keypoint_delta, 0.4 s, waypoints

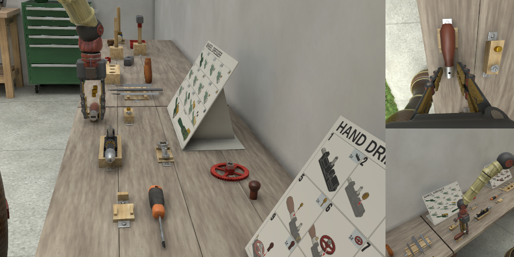R -320 438 1339, 0 100 0, 98 0 17, 40. Base. Camera 1255, 1 34 94, 100 -4 0

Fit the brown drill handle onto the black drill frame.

R500500500539500507460500493 B500500500
